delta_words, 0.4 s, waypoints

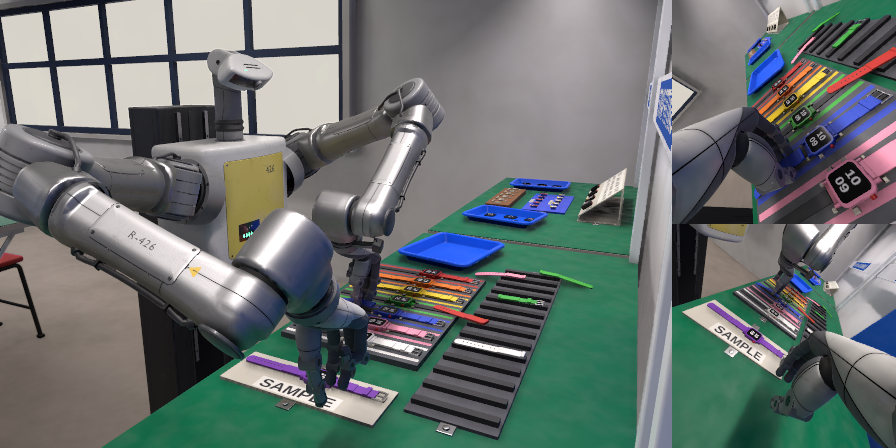R -12 361 597, 0 100 0, 48 0 88, 29, tips 15 28 134, 26 73 135, 7 73 136, -11 44 71. L 50 418 1022, -8 100 5, -49 0 -87, 16, tips 16 -34 134, 25 -66 135, 6 -66 135, -11 -47 60. Base. Camera 444, 0 24 97, 100 1 0

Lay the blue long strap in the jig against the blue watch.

R right 0 open 1t500500501r500500500 L right 6 away 1 tipaway 1 cw 1 close 15t498490497i499505498m500504498r500501500 B500500500
